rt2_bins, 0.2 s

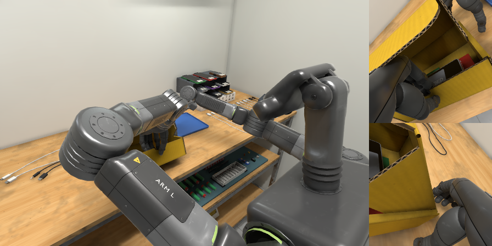R 679 -50 864, -23 17 -96, 65 76 -2, 76, tips 15 1 124, 21 92 125, 4 93 125, -12 93 122, -28 94 108. L 560 62 921, -12 5 -99, -99 -4 12, 0, tips 16 -35 123, 20 -47 124, 4 -49 125, -13 -53 123, -27 -58 109. Base. Camera 7 422 1384, 67 -58 -47, -65 -76 3

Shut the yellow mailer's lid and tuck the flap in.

0 132 127 128 128 128 128 53 128 128 128 128 128 128 128 128 128 128 128 128 128 128 128 133 128 133 130 139 128 255 128 128 128 128 128 129 128 128 128 128 128 128 128 128 128 128 128 128
